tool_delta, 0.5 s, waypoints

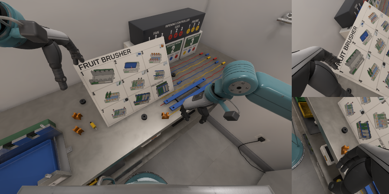R 195 410 210, 29 94 -20, -81 35 48, 36, tips 15 21 124, 21 72 125, 4 73 126. L -210 204 258, 0 100 0, 0 0 -100, 96, tips 15 12 123, 20 -106 124, 4 -94 125. Base. Head 0 52. Camera 1359, 0 78 62, 100 0 0

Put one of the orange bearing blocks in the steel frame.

R500500500500500500501t500500500m500500500 L500500500500500500475i495500500m502551452 B500500500
